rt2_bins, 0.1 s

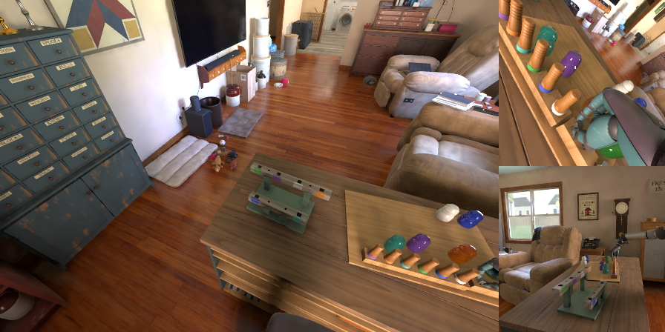R 529 -440 74, 0 0 -100, 82 58 0, 2, tips 15 34 124, 16 59 126, 6 44 67, -10 40 60, -21 39 54. Base. Camera 17 184 797, 66 30 -69, 41 -91 0

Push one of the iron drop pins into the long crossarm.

0 128 128 128 128 128 128 255 128 128 128 128 128 128 128 128 128 128 128 128 128 128 128 128 128 128
